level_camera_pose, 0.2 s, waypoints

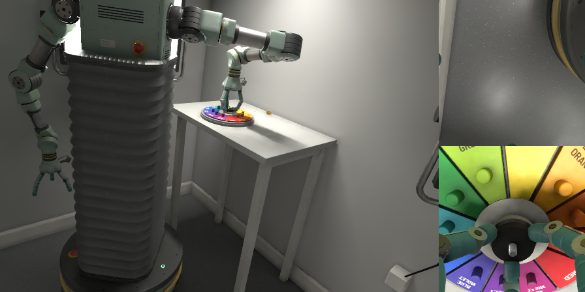R 95 378 1394, 0 100 0, 32 0 -95, 37, tips 0 -25 146, 23 14 146, -24 13 146. L -692 832 1253, 0 100 0, 100 0 -5, 142, tips 0 82 147, 71 -41 147, -71 -41 147. Base. Camera 1288, 5 38 92, 99 -13 0
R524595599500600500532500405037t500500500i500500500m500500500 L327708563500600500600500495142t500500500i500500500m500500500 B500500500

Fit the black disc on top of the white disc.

R524594599500600500532500405036t500498500i501501500m499501501
